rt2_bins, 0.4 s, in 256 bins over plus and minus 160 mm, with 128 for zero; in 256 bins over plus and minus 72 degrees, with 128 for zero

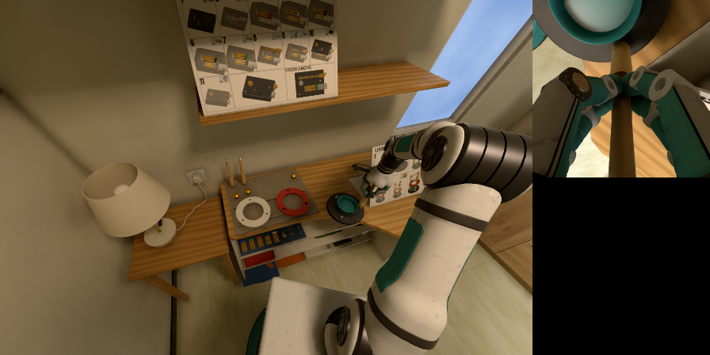R 604 -139 138, 0 0 -100, 39 -92 0, 7, tips 0 -11 146, 11 -3 146, 7 10 146, -7 10 146, -11 -3 146. Camera 20 202 817, 64 13 -75, 20 -98 0

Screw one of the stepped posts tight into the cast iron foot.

0 128 128 128 128 128 47 202 128 128 128 128 128 128 128 128 128 128 128 128 128 128 128
